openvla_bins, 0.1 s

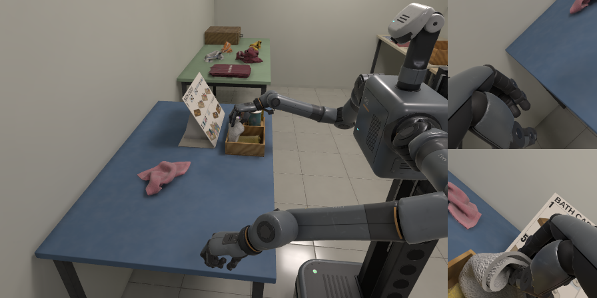R 52 -122 1467, -46 79 41, -88 -35 -31, 5, tips 19 31 124, 24 54 126, 6 52 125, -14 43 56. L -4 295 773, -10 83 55, 94 25 -21, 25, tips 17 -26 123, 25 -67 124, 6 -68 124, -13 -40 67. Base. Camera 789, -1 -85 -52

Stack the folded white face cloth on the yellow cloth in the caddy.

129 128 128 128 128 128 0 128 128 128 128 128 128 128 128 128 128 128 128 128 128 128 128 128 128 67 128 128 128 128 128 128 128 128 128 128 128 128 128 128 128
